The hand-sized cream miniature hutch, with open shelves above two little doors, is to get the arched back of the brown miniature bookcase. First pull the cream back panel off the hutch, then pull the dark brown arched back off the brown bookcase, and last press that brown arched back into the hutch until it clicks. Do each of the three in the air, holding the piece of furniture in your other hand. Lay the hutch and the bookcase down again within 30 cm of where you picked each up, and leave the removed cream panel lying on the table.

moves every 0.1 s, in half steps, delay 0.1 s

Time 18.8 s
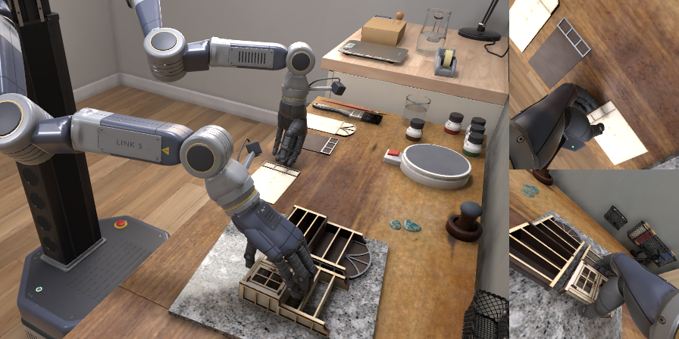C532 R514626373504600498590495456082t515498624i521595626m504595626r487596621l473595607e410577397 L524628468468573439466431436033t515477625i521429625m504429625r487429622l473428609e452572483

R498448503 L510498523509500495500
R502450507 L512496527508500496500
R510462523 L513494531
R519474543500500503500 L513490531
R527486565502502504500e536484516 L512470527493500502500
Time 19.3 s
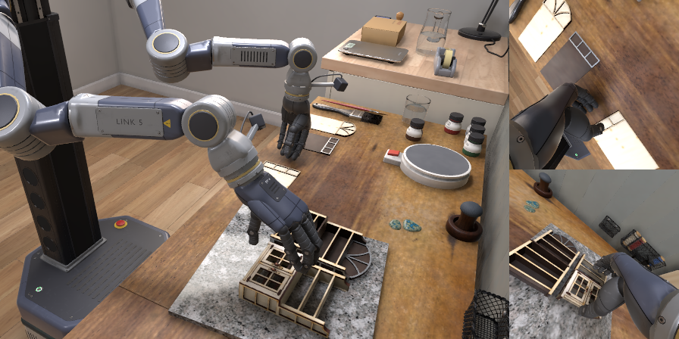C532 R515615376504600498590496456082t515498624i521595626m504595626r487596621l473593608e411574395 L528628475470578444464437431032t515477625i521429625m504429625r487428622l473427609e453573484

R535496581e543488524 L511452522488500506500
R538500587503502502500e546490532 L504448511483500509500
R536504583502504504500e548488536 L498450496478502511500
R527514562 L489458476476504514500
R516520541 L482464458473506517500
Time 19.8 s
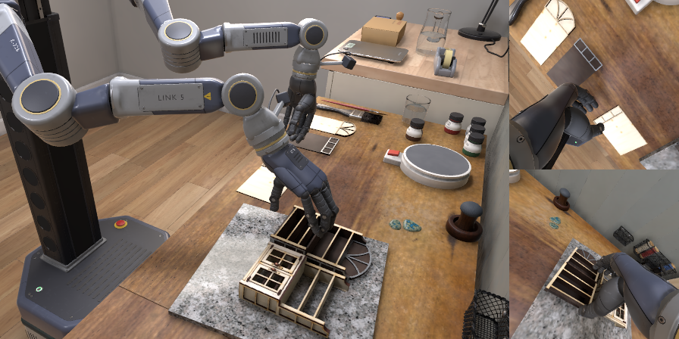C532 R525615398500600499588499453082t515498624i521595626m504595626r487596621l473593608e422571402 L529615477465566434469425442032t515477625i521429625m504429625r487428622l473427609e460567485

R505514519503500500500 L475468444471506518500
L472472439469506519500e512468497
R497500500500500500500 L473474438469506519500
L473472438469506519500
L472472439469506519500
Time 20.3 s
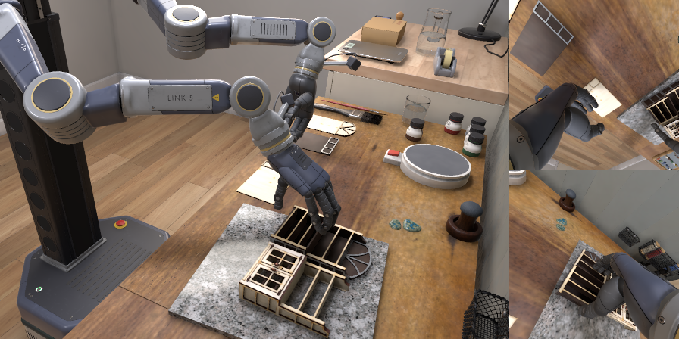C532 R526617401500600500588500453082t515498624i521595626m504595626r487596621l473593608e424571405 L522606460451537421481407468032t515477625i521429625m504429625r487428622l473427609e463559484

L474474443472506516500
L483484466483504509500
L493494489
hold
hold
hold
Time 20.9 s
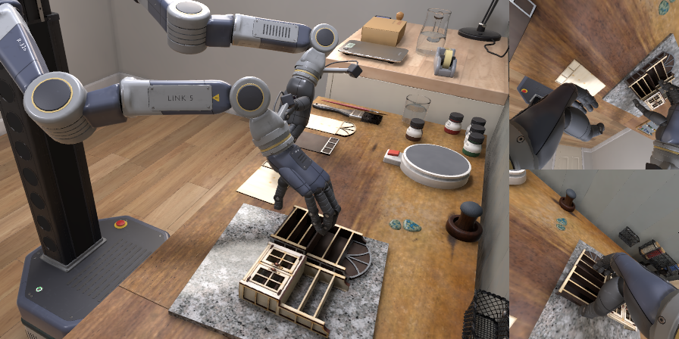C532 R526617401500600500588500453082t515498624i521595626m504595626r487596621l473593608e424571405 L518601449446519418490402484032t515477625i521429625m504429625r487428622l473427609e464556484

hold
R497498500
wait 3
R499508504500502500500
R499520507500504500500
R501528506
R500528503
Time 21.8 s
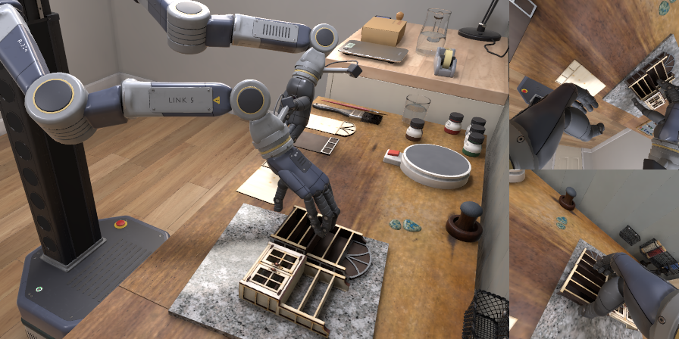C532 R526620402500600500588500452082t515498624i521595626m504595626r487596621l473593608e424572406 L518601450446519418489402484032t515477625i521429625m504429625r487428622l473427609e464557484

R498528503
R496526502
R499516502
hold
hold
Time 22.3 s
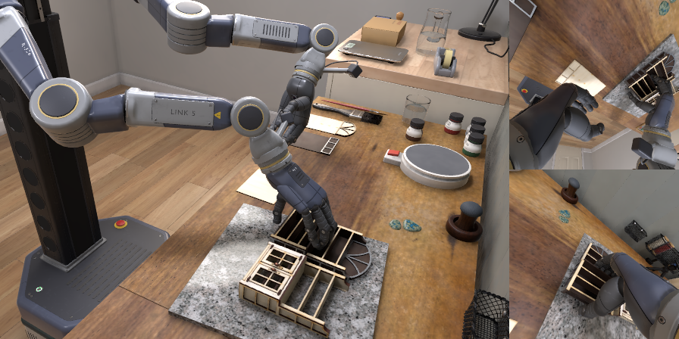C532 R527627402500600500588500452082t515498624i521595626m504595626r487596621l473593608e424575408 L518601450446519418489402484032t515477625i521429625m504429625r487428622l473427609e464557484

hold
Rt500506501i500496500m500496500r500495500l499494501 Lt500497499i500501500r500505500l500504500
Rl499494501 Lt501491499i500503500m500501500
Rt500506500i500496500m500496500r500495500l499495501 Lt500496500i500503500m500503500r501503500l500502500
Ri500496500m500495500r500495500l499504499 Lt500496499m500501500r500501500l500501500
Rt500497500i500496500m500495500r500495500 Lt501490497i500506498m500504499
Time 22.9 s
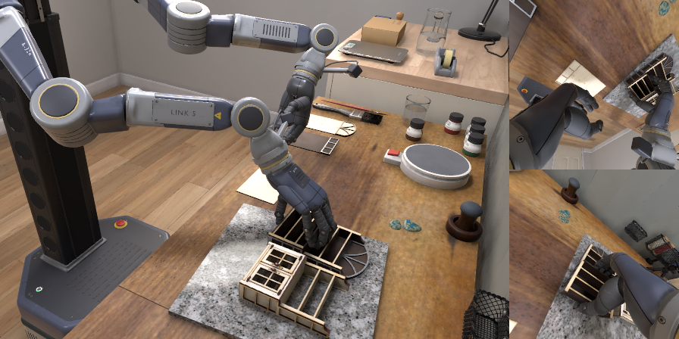C532 R527627402500600500588500452072t516503625i521591626m504590626r487590621l473584611e424575408 L518601450446519418489402484025t515471624i521432625m504431625r487433622l473430609e464557484

Ri500496500m500495500r500495500 Lt500499500i500501500m499500500
Ri500496500m500495500r500495500 Lt500495499i500503499m500501500
Ri500496500m500495500r500495500 Lt500492498i500505499m500502500
Rt500499500i500496500m500495500r500495500 Lt500506501i500499500m500501500
Rt500499500i500496500m500495500r500495500 Li500497501
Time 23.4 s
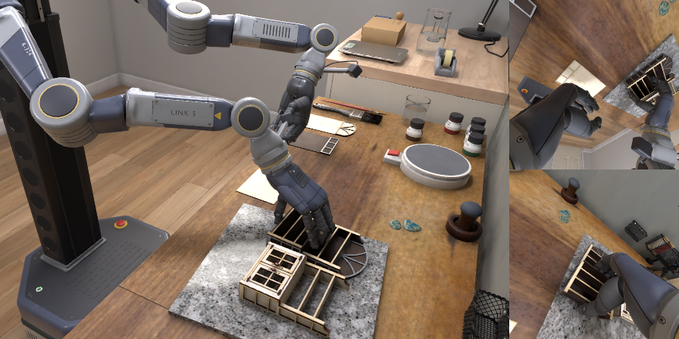C532 R527627402500600500588500452070t515500625i521585626m504584626r487583621l472590609e424575408 L518601450446519418489402484015t515464622i521436624m504433625r487433622l473431609e464557484

Rt500499500i500496500m500500499r500495500 Lm500500501
Rt500499500i500495500r501500500
Ri500495500r500501500
Rt500515501i500494499m500495499r500498500
Rt501533500i500487498m500490499r500496500l500499500
Rt502546495i500480496m500487498r500495499
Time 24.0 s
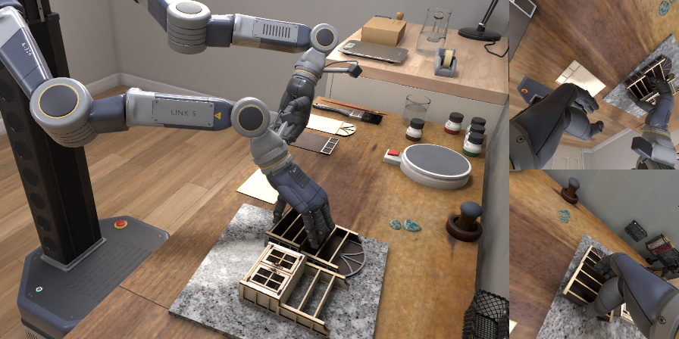C532 R527627402500600500588500452070t515496624i521580626m504582625r487580622l472590609e424575408 L518601450446519418489402484024t515473624i521434625m504434626r487433622l473431609e464557484

R497492500t502543495i500478496r501494499l500498500
R497482500i500476495m500487497l500498501
R497466500m500486497l500497501
R496450502t500537495i499475495m500485497r500492499
R496442502500498500500l500501500
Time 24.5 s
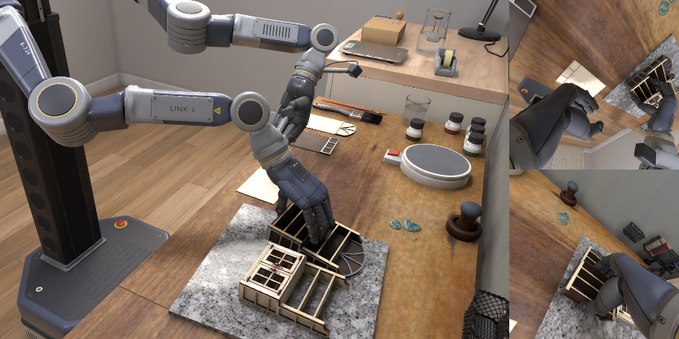C532 R527623402500600500588500452060t517505625i521581625m504580625r488580622l472587610e424574407 L518601450446519418489402484024t515473624i521434625m504434626r487433622l473431609e464557484

R490446503501492498500l500501500e495482481
R482460503500484497500
R472478503501474496500t499538495m501486497l500501500
R465490503502468494500
R463492501502468494500
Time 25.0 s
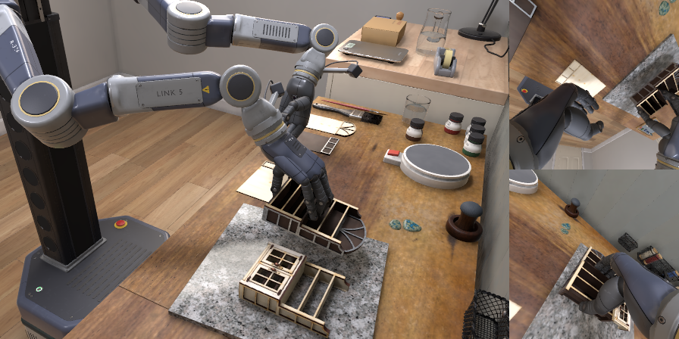C532 R523612402502600500593498463061t517505625i520581625m503580625r487579622l472587610e420572401 L518601450446519418489402484024t515473624i521434625m504434626r487433622l473431609e464557484

R463492504502466494500
R463494504502466494500
R463496504501466496500
R465494503501466496500
R465492503502466494500t498538495
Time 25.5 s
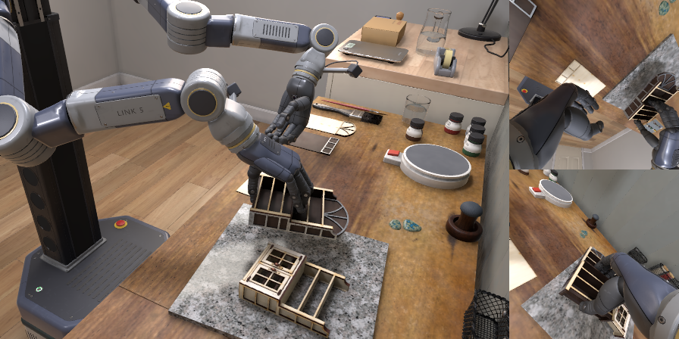C532 R513610403507600503600493494061t517505625i520581625m504580625r487579622l472587610e408579396 L518601450446519418489402484024t515473624i521434625m504434626r487433622l473431609e464557484

R462494503502466494500e470506489
R462494503502466494500
R465494503502466494500
R466494504502466494500
R465494503502466494500
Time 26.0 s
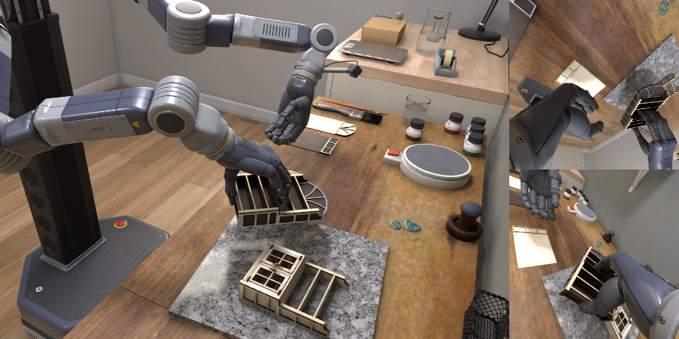C532 R505609403511599508596488524061t516505625i520580625m504580625r487579622l472587610e399581393 L518601449446519418489402484024t515473624i521434625m504434626r487433622l473431609e464557484

R463494504502466494500
R463494504501466493500t497538495
R463494504499466494500
R465492503501466496500
R465492503502466494500e499490492 L492500491
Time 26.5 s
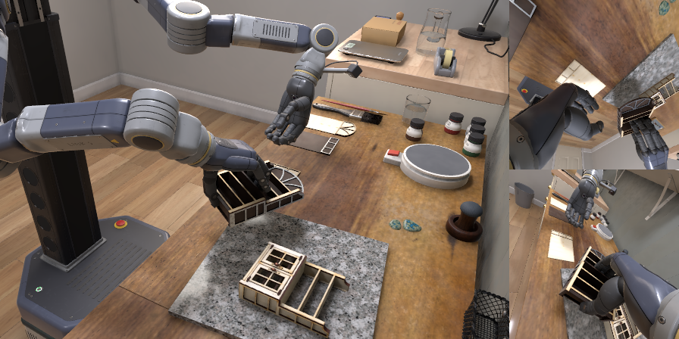C532 R494608404514598513581481556061t515505625i520580625m504580625r487580622l472587610e395583393 L518601449446519418489402484024t515473624i521434625m504434626r487433622l473431609e464557484

R465494503502466494500 L478506473
R465496503501466496500 L468510459
R465494503501466496500 L468510457
R472494503501474496500 L475506467
R488496503501488498500 L487502487
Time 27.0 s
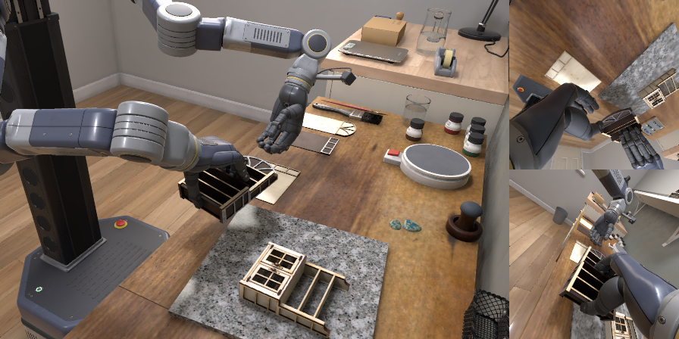C532 R484606404514597519557476579061t514505625i520580625m504580625r487580622l472587610e394581391 L512603441446519418489402484024t515473624i521433625m504434626r487433622l473431609e459557480

hold
hold
hold
hold
L493506487496502505500
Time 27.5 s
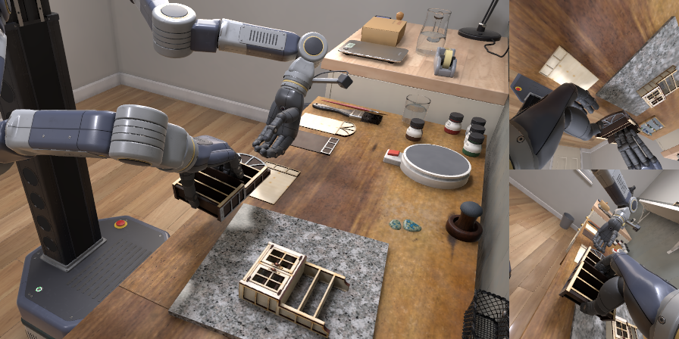C532 R483606404513597521552475582061t514505625i520580625m504580625r487580622l472587610e394581391 L511604439446519418489402484024t515473624i521433625m504434626r487433622l473431609e457558480

L487514474492504507500e511498506
Rt500538495i500476495m501486496 L484514472493504505500
L484508472498502503500
L482506475499500502500
L479504478
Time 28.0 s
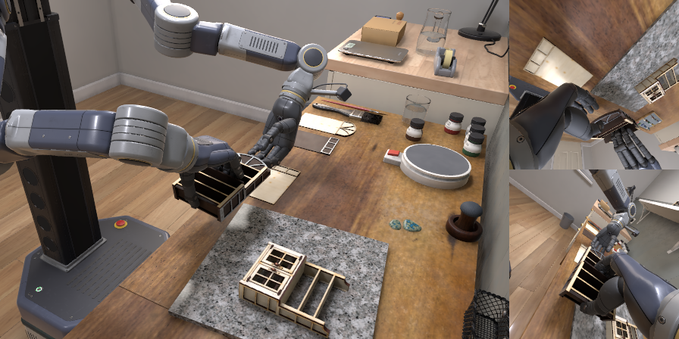C532 R483606404513597521552476582061t515504625i521580625m504580625r487580622l472587610e394581391 L508606433443514419493401488024t515473624i521433625m504434626r487433622l473431609e458558480

L481502479
L483500479
L489500488
hold
hold
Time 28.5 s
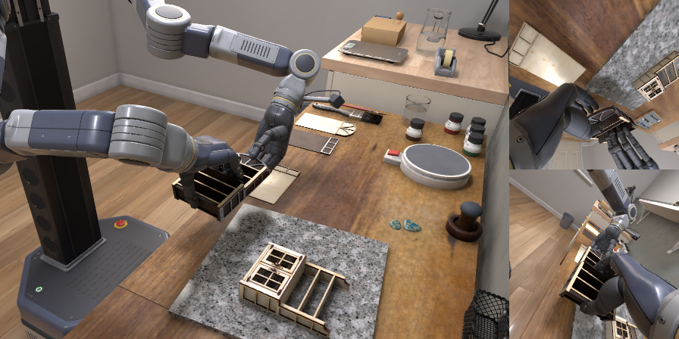C532 R483606404513597521552475582061t515504625i521580625m504580625r487580622l473587610e394581391 L504607427443513419493401488024t515473624i521433625m504434626r487433622l473431609e454558478

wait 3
L499498504
hold
hold
L500498503
Rt501538495
Lt500496500i500503500m500505499r500505500l500504500
Li500504500r500506500l500505500
Lt500496500i500504500m500505500l500505500
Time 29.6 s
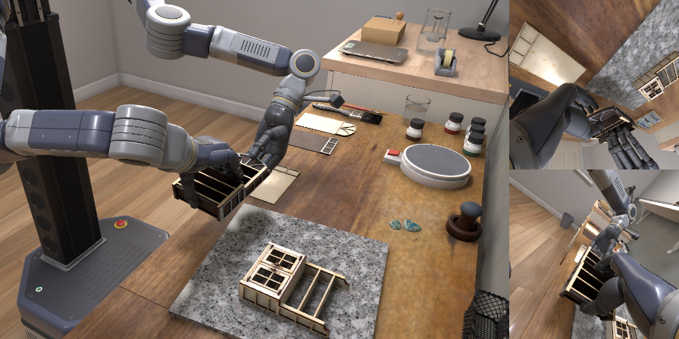C532 R483606404513597521552475582061t515504625i521580625m504580625r487580622l473587610e394581391 L504607427443513419493401488024t515473624i521434625m504434626r487433622l473431609e454558478

Lt500496500i500504500m500504500r501506500l500506500
Li500504500m500504500r500506500l500506500
Lt500497500i500504500m500505500r500506500l500506500
Lt500496500i500505500m500504500r500506500l500506500
Li500505500m500505500r500506500l500506500
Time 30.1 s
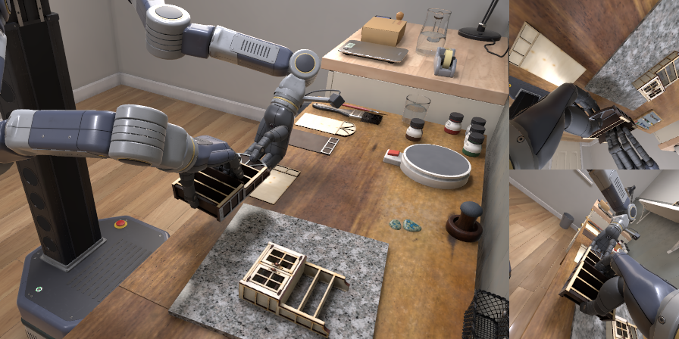C532 R483606404513597521552475582061t515504625i521580625m504580625r487580622l472587610e394581391 L504607427443513419493401488010t516466624i521440625m504442625r487444622l473441610e454558478

Lt499496500i500505500m500505500
Lt499501500i500505500m500505500r500501499
Lt500499500i500503500m500501500r501503499l500503500
Lt501491497i500503498m500501498
Lt502482494i500505497m500502498
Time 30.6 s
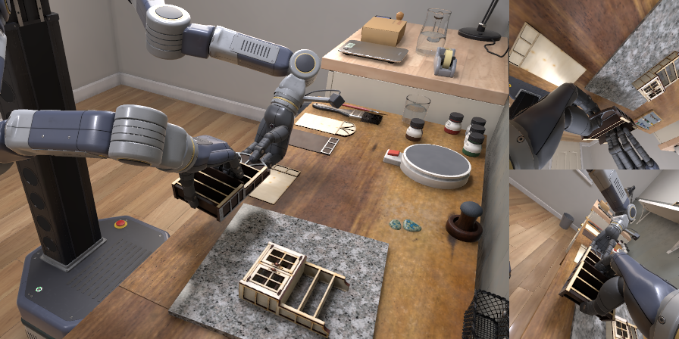C532 R483606404513597521552475582061t515504625i521580625m504580625r487580622l473587610e394581391 L504607427443513419493401488003t515465625i521447626m504447626r487447622l473447610e454558478

Lt502478492i500508496m500505497r500503498
L499498504t502480493r500504498
L506496512
L513494523i499509496
L527492540m501506497
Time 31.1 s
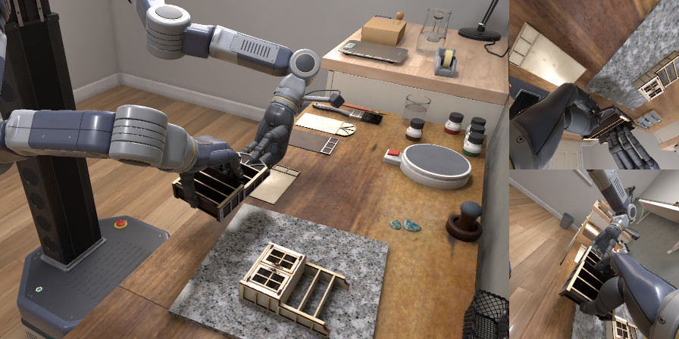C532 R483606404513597521552475582061t516504625i521580625m504580625r487580622l473587610e395581391 L504607427443513419493401488001t516462624i522447625m503447625r487448622l473449610e455558478

L536490554
L539490560
L541490561
L541488561e550492530
R499498502498500499500 L540488562e549488531
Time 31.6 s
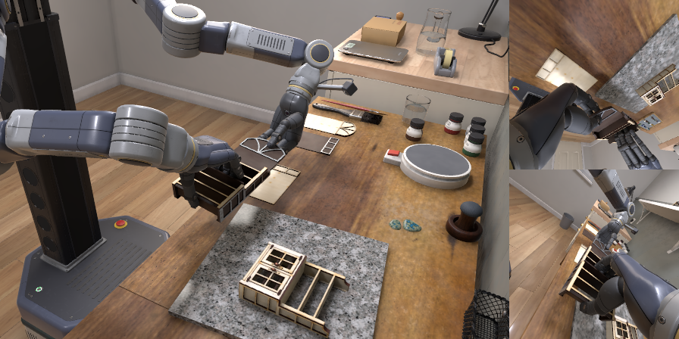C532 R483606404513597521552475582061t516504625i521580625m504580625r487580622l473587610e394581391 L514605441443513419493401488000t516462624i522447625m504447625r487448622l473449610e463558483

L540490562
L541490561
R498498503 L541488561
L536488557
L521494535i498511496
